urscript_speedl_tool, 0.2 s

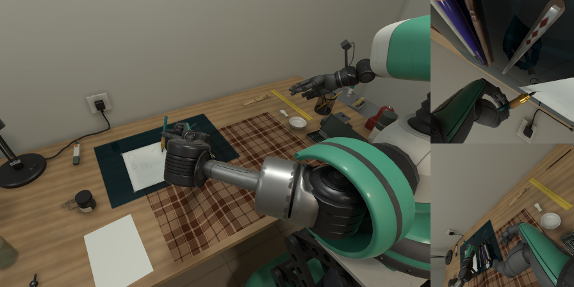R 302 470 787, -92 29 -27, -8 54 84, 38, tips 15 20 124, 24 73 125, 6 73 125, -10 40 66, -21 39 59. L -198 666 771, -95 4 32, -29 -51 -81, 8, tips 15 -34 124, 23 -56 125, 7 -58 125, -10 -43 56, -22 -42 51. Base. Camera 738, 1 68 73, 100 -1 0

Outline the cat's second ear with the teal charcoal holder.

speedl(in_tool([0.000, 0.000, 0.000, 0.00, 0.00, 0.00]), a=5) # right
rq_move(155) # right
set_thumb([0.000, 0.000, 0.000]) # right
set_index([0.000, 0.000, 0.000]) # right
set_middle([0.000, 0.000, 0.000]) # right
set_ring([0.000, 0.000, 0.000]) # right
set_little([0.000, 0.000, 0.000]) # right
speedl(in_tool([-0.013, -0.017, 0.024, 0.00, 0.00, 0.00]), a=5) # left
rq_move(255) # left
set_thumb([0.000, 0.000, 0.000]) # left
set_index([0.000, 0.000, 0.000]) # left
set_middle([0.000, 0.000, 0.000]) # left
set_ring([0.000, 0.000, 0.000]) # left
set_little([0.000, 0.000, 0.000]) # left
set_base([0.000, 0.000, 0.00])
